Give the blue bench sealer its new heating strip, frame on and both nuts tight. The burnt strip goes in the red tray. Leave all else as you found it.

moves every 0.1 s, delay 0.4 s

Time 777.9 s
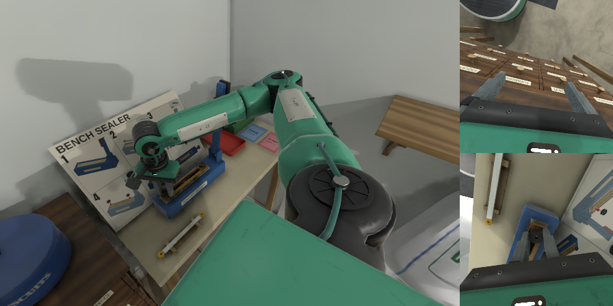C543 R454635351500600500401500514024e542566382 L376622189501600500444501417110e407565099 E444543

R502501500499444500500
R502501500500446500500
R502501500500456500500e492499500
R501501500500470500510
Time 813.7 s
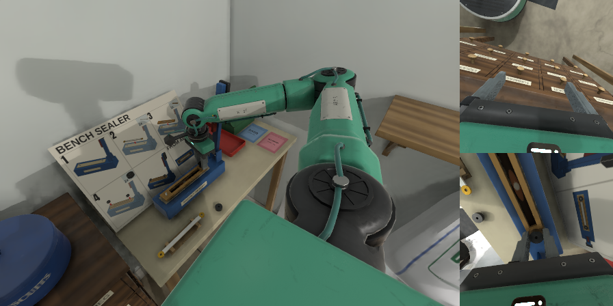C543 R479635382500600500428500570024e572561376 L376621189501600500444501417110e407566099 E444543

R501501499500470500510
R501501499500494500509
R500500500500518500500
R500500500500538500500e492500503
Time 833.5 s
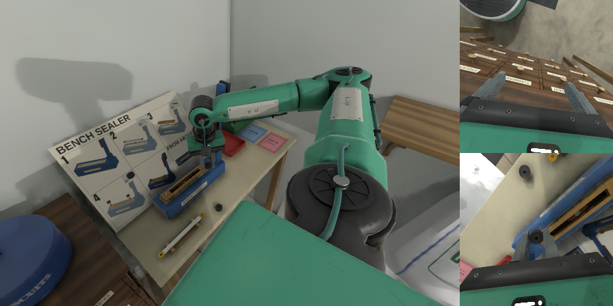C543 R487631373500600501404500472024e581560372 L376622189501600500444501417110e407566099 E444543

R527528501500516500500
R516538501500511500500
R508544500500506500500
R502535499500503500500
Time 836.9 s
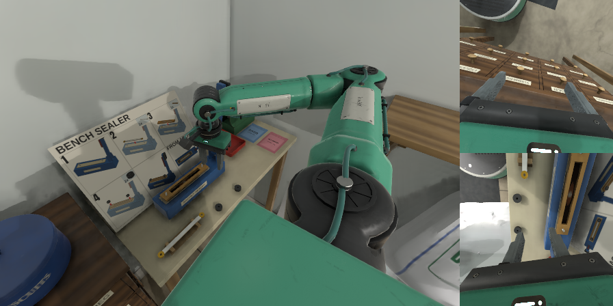C543 R487620367500600500410500544045e582559371 L376622189501600500444501417110e407566099 E444543

R488508498501504500500
R497507499
hold
hold
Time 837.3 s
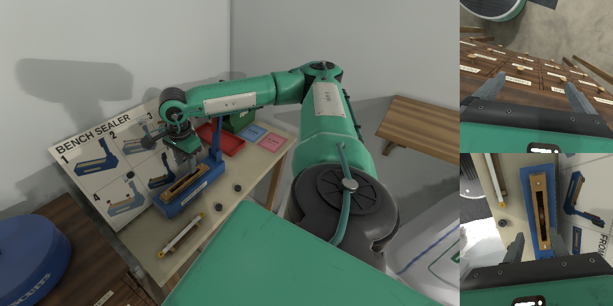C543 R468620364500600500420500561045e562558379 L376621189501600500444501417110e407566099 E444543

hold
R502507500
R502515500
R502524501
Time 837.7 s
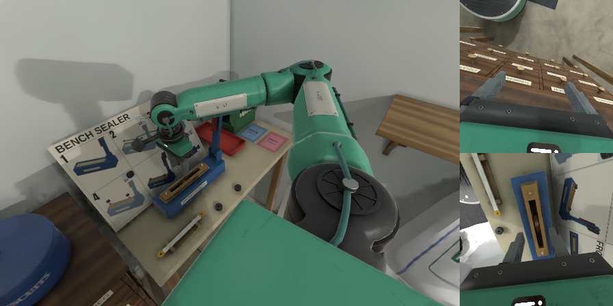C543 R465622364500600500423500563045e557559380 L376621189501600500444501417110e407565099 E444543

R502528501
R502525500
R502519500
R501513500500499501500
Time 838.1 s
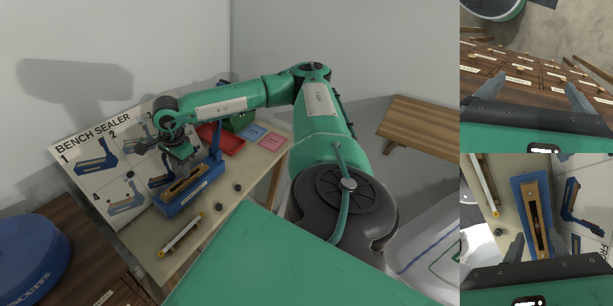C543 R465626364500600500423500563045e558560380 L376621189501600500444501417110e407565099 E444543

R501510499
hold
hold
R501500500500500500480
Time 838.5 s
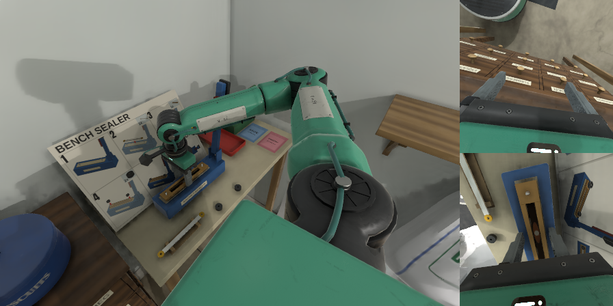C543 R465636365500600500423500563045e557563380 L376621189501600500444501417110e407565099 E444543

hold
hold
hold
R501500499500500500492
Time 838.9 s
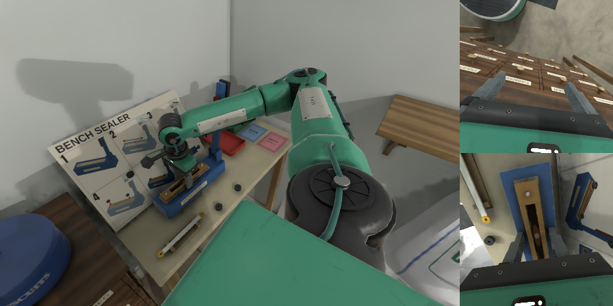C543 R465638365500600500422500563042e557564380 L376621189501600500444501417110e407565099 E444543

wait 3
R501498500
R501496500
R501495499
R501495499
R501495499
R501494500
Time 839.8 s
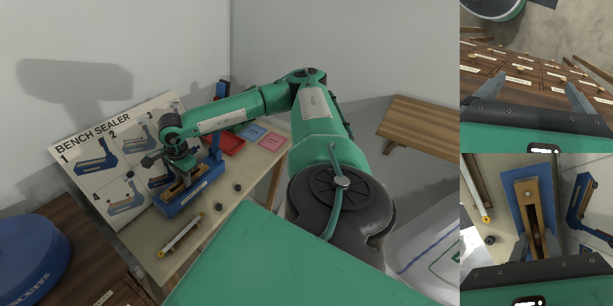C543 R465638365500600500422500563031e557563380 L376621189501600500444501417110e407565099 E444543

R501495500
R501495499
R501495499
R501495500
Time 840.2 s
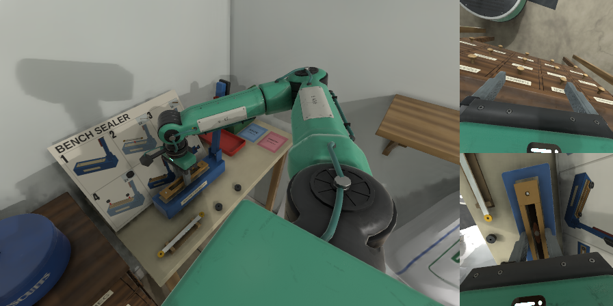C543 R465636364500600500422500563031e557563380 L376621189501600500444501417110e407565099 E444543

hold
hold
R501500499
hold
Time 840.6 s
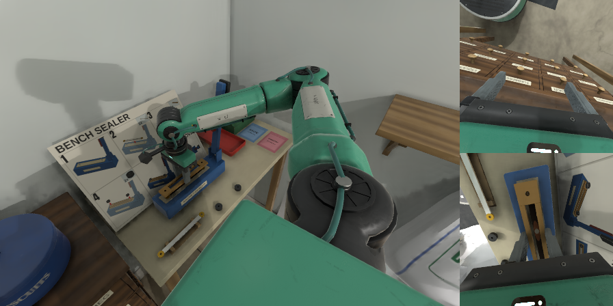C543 R465633365500600500422500563031e558562380 L376621189501600500444501417110e407565099 E444543

R501499499
R504494500
R511490501
R526492502
R541497504
R549501505
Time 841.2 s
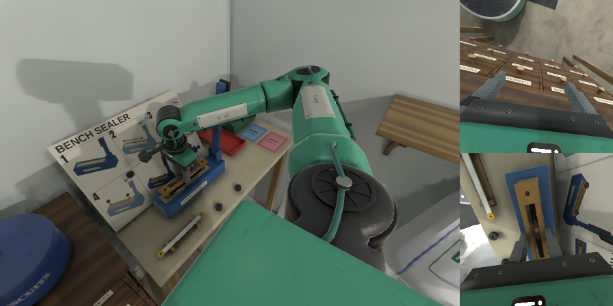C543 R466632365500600500422500563031e558562380 L376621189501600500444501417110e407565099 E444543

R550505506
R542519504
R531533503
R517541502
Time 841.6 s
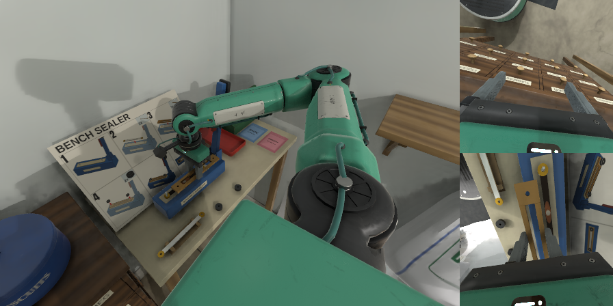C543 R478630366500600500422500563031e569561377 L376621189501600500444501417110e407565099 E444543

R506541500
R501532499
R501521499e486503507
R501514499
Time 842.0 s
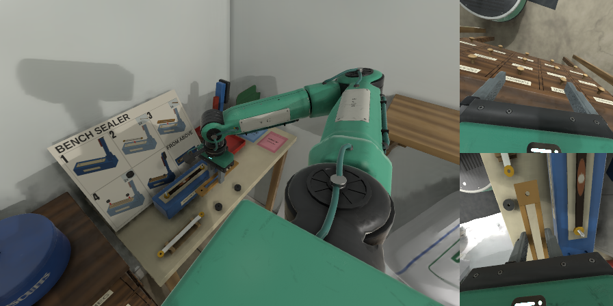C543 R494640368500600500422500563031e585560370 L376621189501600500444501417110e406566099 E444543

R501510499
R501506499
hold
R501500500
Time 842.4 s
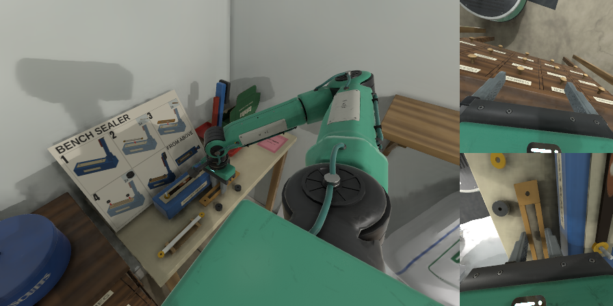C543 R494653368500600500422500563031e582562371 L376622189501600500444501417110e407566099 E444543

hold
R501500499500500500515
hold
hold
hold
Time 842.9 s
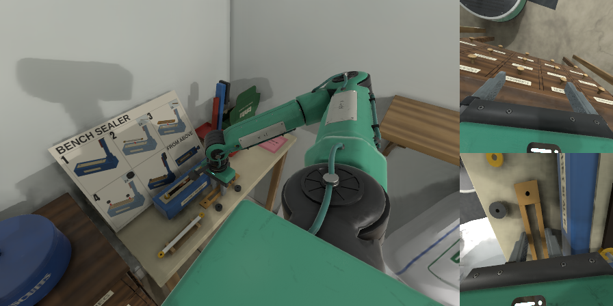C543 R494655368500600500422500563031e581563371 L376622189501600500444501417110e407566099 E444543

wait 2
R501492500
R501482500500500500496
R501470500
R500461499500500500494
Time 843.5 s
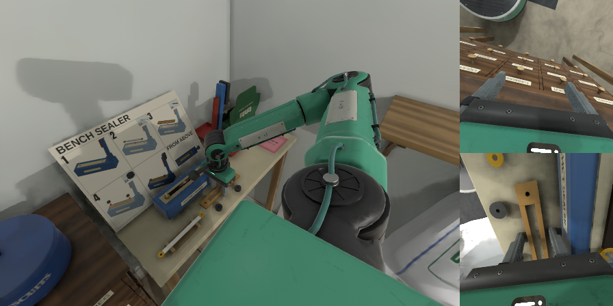C543 R494655368500600500422500563046e581563371 L376622189501600500444501417110e407566099 E444543

R500454499
R498452499500501500496
R486455498
R473462496
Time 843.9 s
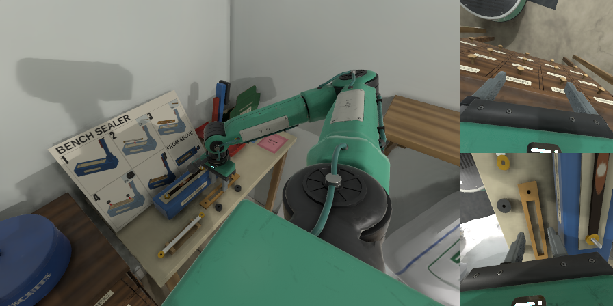C543 R494645368500600500422500563037e584561370 L376622189501600500444501417110e407566099 E444543

R460478495e454501523
R453491493e443502524
R453498493e442502521
R458501493
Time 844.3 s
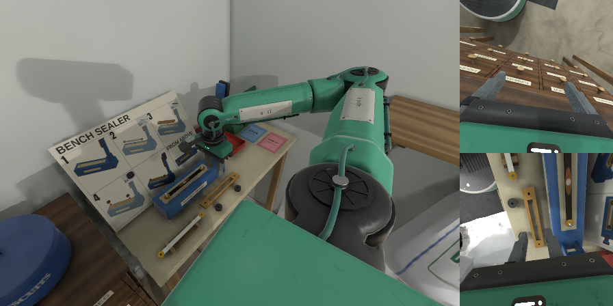C543 R490625368499600500423499563033e586559369 L376622189501600500444501417110e406566099 E444543

R472505495
R487509497
R497507499
hold
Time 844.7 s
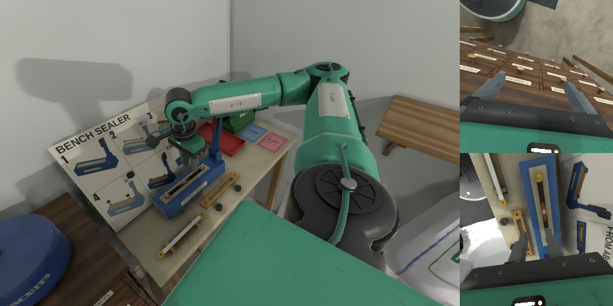C543 R471620365500600500423500563033e567559377 L376622189501600500444501417110e407566099 E444543

hold
hold
R501508500
R501516500
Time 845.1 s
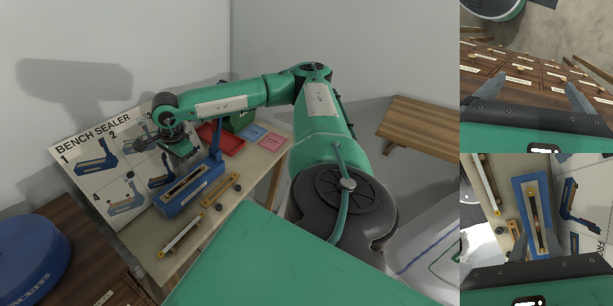C543 R465623364500600500423500563033e558560380 L376621189501600500444501417110e407565099 E444543

R502524501
R502529501
R502526500
R501519499
R501513499
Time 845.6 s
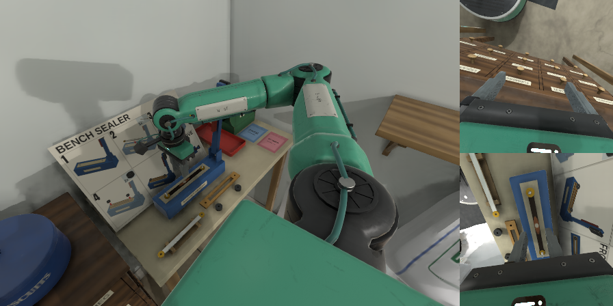C543 R465626364500600500423500563033e558561380 L376621189501600500444501417110e407566099 E444543

R501510499
R501506500
R501502500
R501501500500500500475
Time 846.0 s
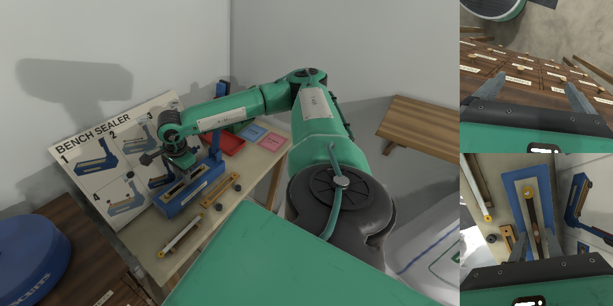C543 R465637365500600500423500563033e557564380 L376621189501600500444501417110e407566099 E444543

hold
hold
hold
hold
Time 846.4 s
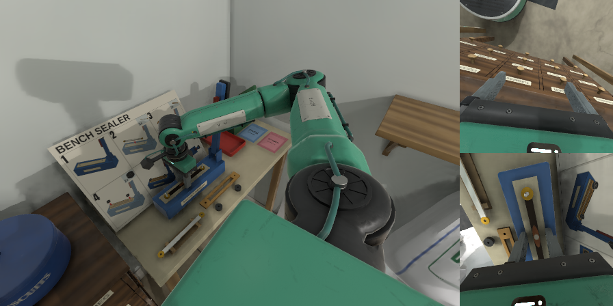C543 R465639365500600500423500563033e556565380 L376621189501600500444501417110e407566099 E444543

R501501499500500500496
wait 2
R501499499
R501497499
R501495500
R501495500
R501495499
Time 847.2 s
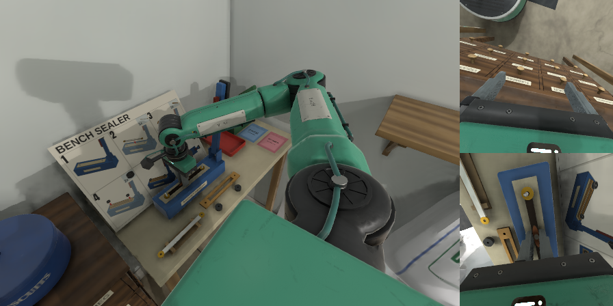C543 R465639365500600500423500563011e556565380 L376621189501600500444501417110e407566099 E444543

R501495499
R501495500
R501495500
R501495499
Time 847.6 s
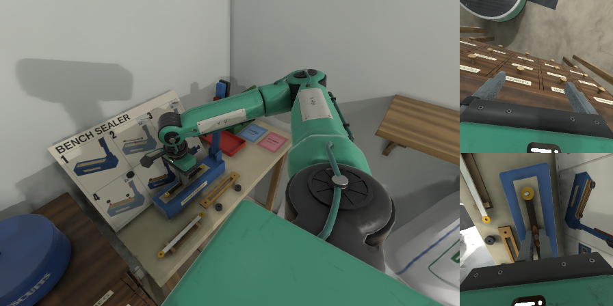C543 R465638365500600500423500563011e557564380 L376621189501600500444501417110e407566099 E444543

R501495499
R501495499
R501495500
R501496500
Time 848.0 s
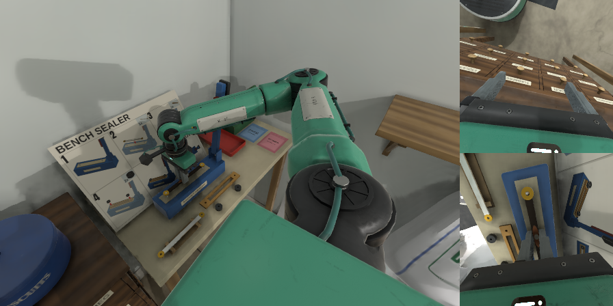C543 R465635365500600500423500563011e557564380 L376621189501600500444501417110e407566099 E444543

hold
hold
hold
R506496499
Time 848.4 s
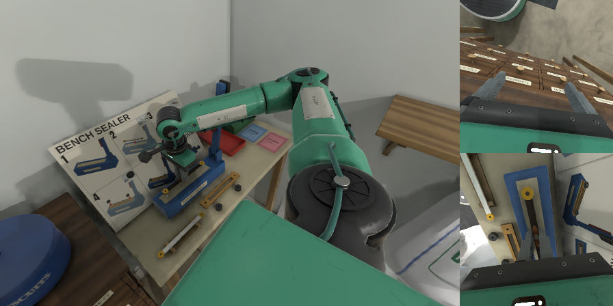C543 R465633365500600500423500563011e558563380 L376621189501600500444501417110e407566099 E444543

R513493498
R529496497e520495495
R543502496e534493491
R551505495
R553506495
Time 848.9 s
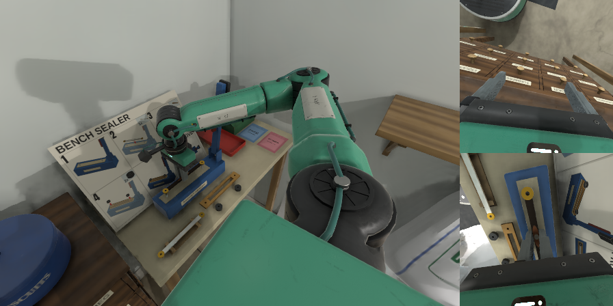C543 R466632365500600500423500563011e559563379 L376621189501600500444501417110e407566099 E444543

R553506499500502500500
R553507505500505500500
R550506514500510499500
R546506522500515499500
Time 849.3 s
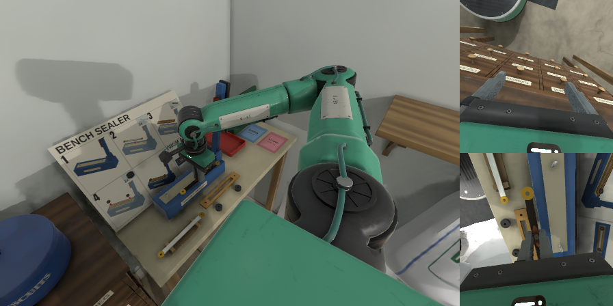C543 R482632363500600500423500563011e575560375 L376622189501600500444501417110e407566099 E444543

R541506532500520500500
R537506538500522500500
R535506540500524500500
R534506541500524500500e507502494
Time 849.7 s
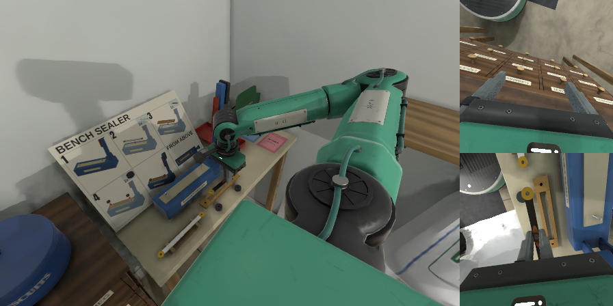C543 R504635366500600500428500569011e596557363 L376621189501600500444501417110e406566099 E444543

R530506542501526499500
R523505545501529499500
R508506547501532500500
R492506548501535500500
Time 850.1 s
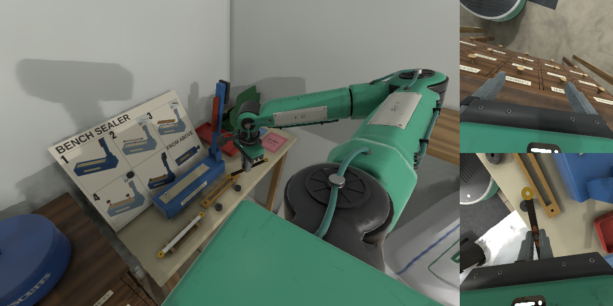C543 R520637381500600499454500589011e607554353 L376621189501600500444501417110e406566099 E444543

R478505544501535499500
R468504540501534499500
R463503538501530500500
R462503537501526500500
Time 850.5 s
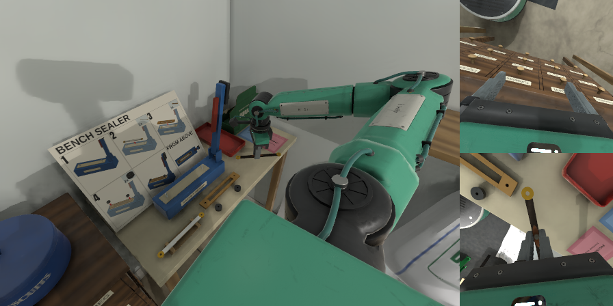C543 R529640401499600499495501600011e606555354 L376622189501600500444501417110e406566099 E444543

R461503535501520500500
R460503534501513500500
R461502531501506500500e443507523
R463501528501502500500
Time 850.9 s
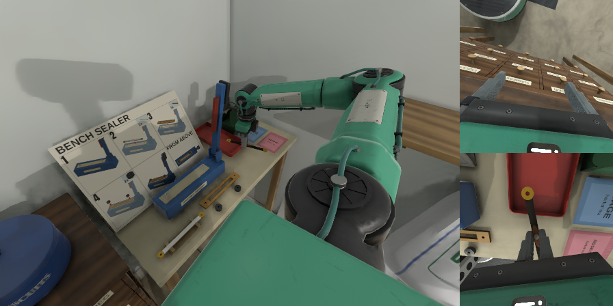C543 R517642419500600499544501590011e591559366 L376622189501600500444501417110e406566099 E444543

R471499521
R482500512
R491500505
hold
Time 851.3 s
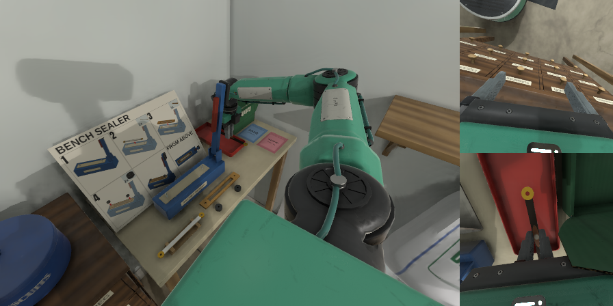C543 R501643434500600499562501578011e571562376 L376622189501600500444501417110e407566099 E444543

R500500499
hold
R501501500
R503507502
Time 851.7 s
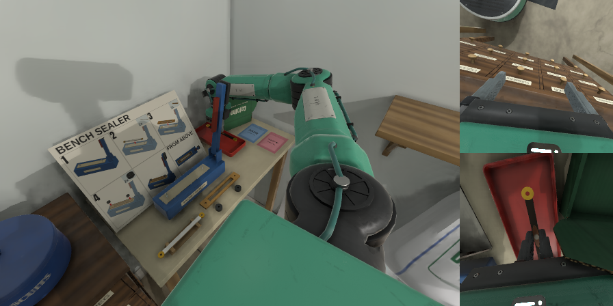C543 R492643441500600500563500578011e560563379 L376622189501600500444501417110e407565099 E444543

R505514504
R504519503
R502519500
R501516498
R501510499
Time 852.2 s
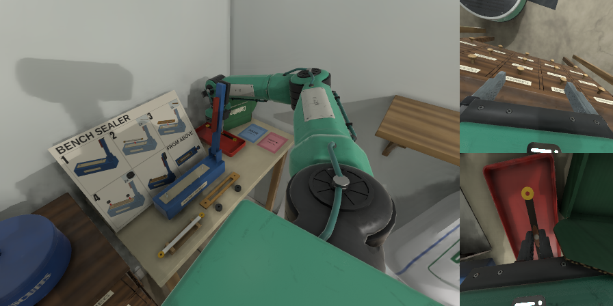C543 R492645442500600500563500578011e559564379 L376622189501600500444501417110e407566099 E444543

R501505499
hold
hold
R501500499500500500515
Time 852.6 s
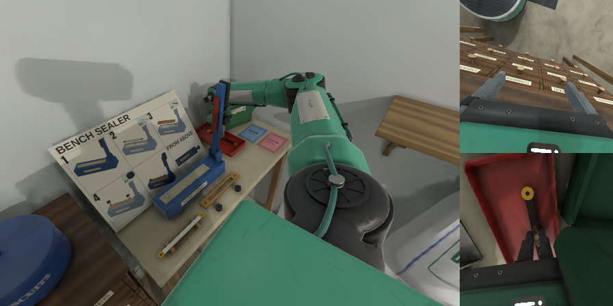C543 R493652443500600500562500578011e557567379 L376622189501600500444501417110e407566099 E444543

hold
hold
hold
hold
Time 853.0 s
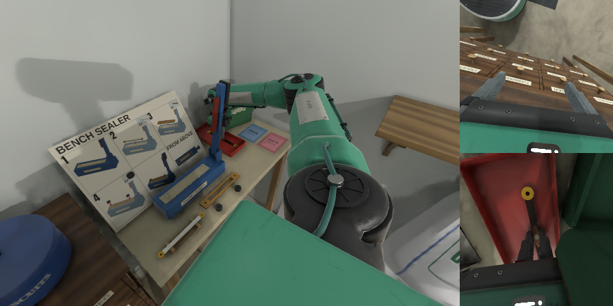C543 R493654443500600500562500578011e557567379 L376622189501600500444501417110e407566099 E444543

hold
R502491498
R504481496
R507472494
R511470489500500500503
R521476479
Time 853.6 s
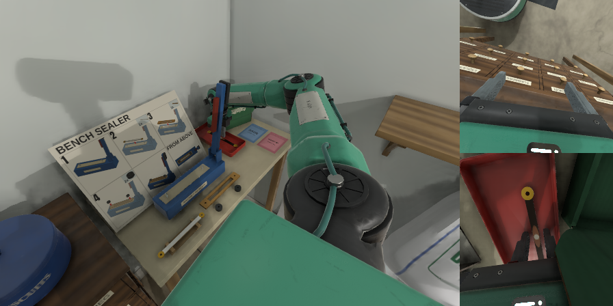C543 R493654443500600500562500578026e557567379 L376622189501600500444501417110e407566099 E444543

R531484469500499500503
R538491464500496500500
R540494461499490500500
R539496460499482500500
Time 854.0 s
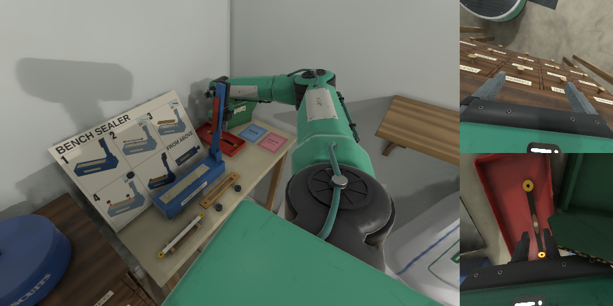C543 R496643441500600500562500578029e564563378 L376622189501600500444501417110e407566099 E444543

R538498459499474500500
R538500458499469500500e536495477
R536500456499466500500e533496475
R526500452499463500500e529498477
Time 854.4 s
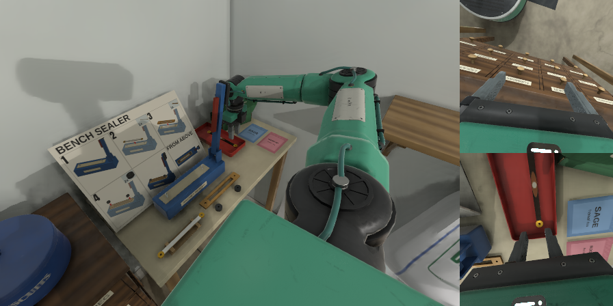C543 R511638426500600501557500582032e584560370 L376622189501600500444501417110e406566099 E444543

R513499449499461500500
R494499449499465500500
R479499451499469500500
R470498454499472500500
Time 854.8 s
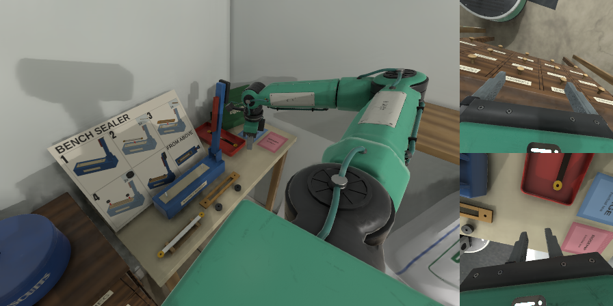C543 R526637409500600501517499599032e603556357 L376621189501600500444501417110e406566099 E444543

R467498456499474500500
R465498456499476500500
R465498456500477500500
R465498458500481500500
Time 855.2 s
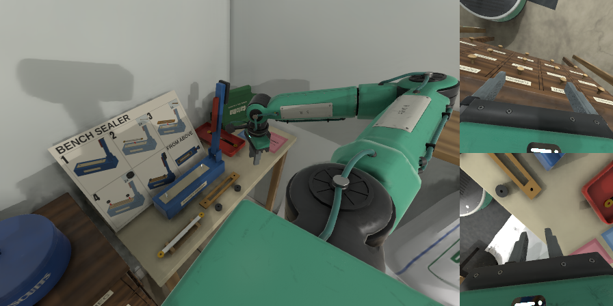C543 R525637387499600501465499594032e609555351 L376622189501600500444501417110e406566099 E444543

R464499458499486500500
R463499459499491500500
R463499460500495501500
R462499460500498501500e442511529
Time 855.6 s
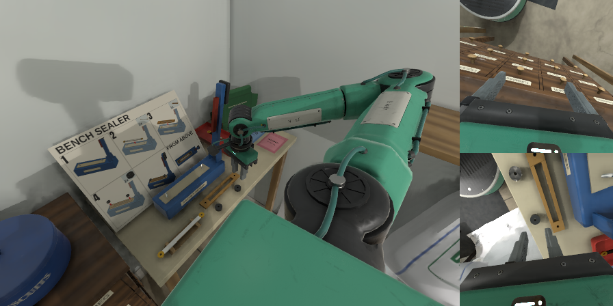C543 R510635369500600501433499575032e601556359 L376622189501600500444501417110e406566099 E444543

R462500460e437510527
R462499460e430508523
R463500460
R465499463
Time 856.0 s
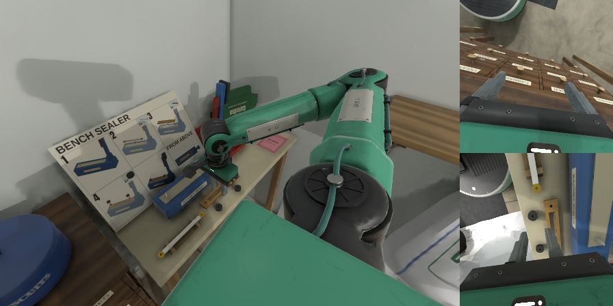C543 R494635351500600500423500563032e584560370 L376622189501600500444501417110e406566099 E444543

R468500466
R479505476
R490509487
R497507496
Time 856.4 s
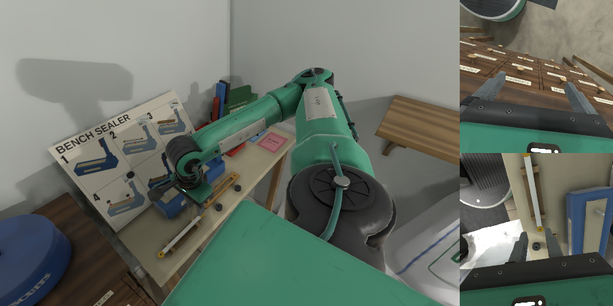C543 R477634334500600501422500563032e558564380 L376622189501600500444501417110e407566099 E444543

hold
R501501500
hold
R501502499
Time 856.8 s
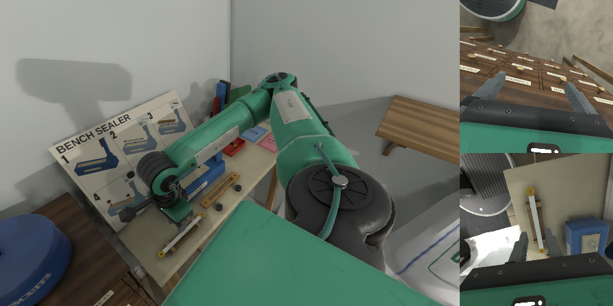C543 R467636323500600500422500563032e539568382 L376622189501600500444501417110e407566099 E444543

R502507500
R503514501
R503522502
R503526502
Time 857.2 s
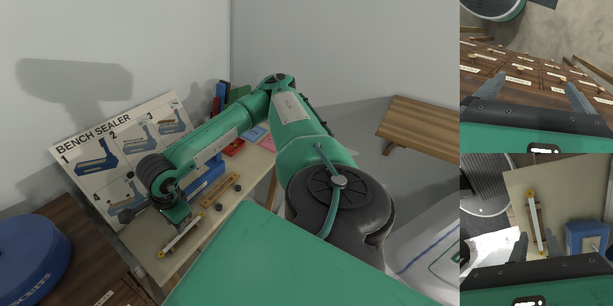C543 R467637323500600500422500563032e539568381 L376622189501600500444501417110e407566099 E444543

R503523501e495506499
R502517500e494505499
R501512499e494505499
R501509499
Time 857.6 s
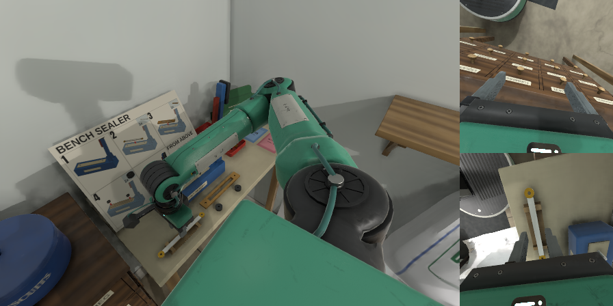C543 R467644324500600500422500563032e539571381 L376622189501600500444501417110e407566099 E444543

R501505500
hold
hold
R501500500500500500476
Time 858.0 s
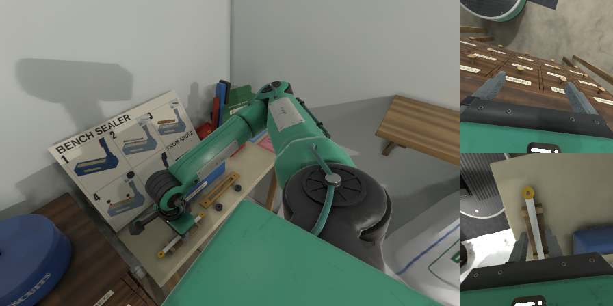C543 R468651324500600500422500563032e539573381 L376622189501600500444501417110e407566099 E444543

hold
hold
hold
hold
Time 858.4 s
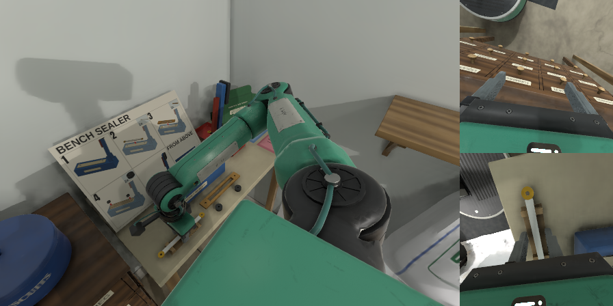C543 R468652324500600500422500563030e539574381 L376622189501600500444501417110e407566099 E444543

R501500499500500500496
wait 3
R501492500
R501483500
R501472500
R500464501
R500459508
